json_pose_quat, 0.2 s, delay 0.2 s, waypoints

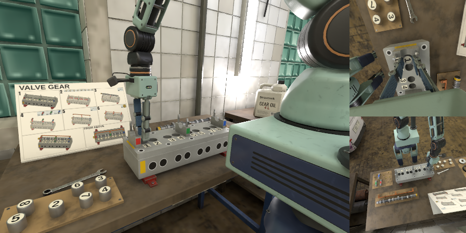R 424 189 953, 0 0 -100, 99 10 0, 29. Base. Camera -89 393 1159, 81 -52 -27, -53 -85 2
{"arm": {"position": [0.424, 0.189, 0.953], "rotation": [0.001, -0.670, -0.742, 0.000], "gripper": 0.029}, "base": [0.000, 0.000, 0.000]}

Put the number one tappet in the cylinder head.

{"arm": {"position": [0.424, 0.189, 0.943], "rotation": [0.001, -0.670, -0.743, -0.002], "gripper": 0.021}}
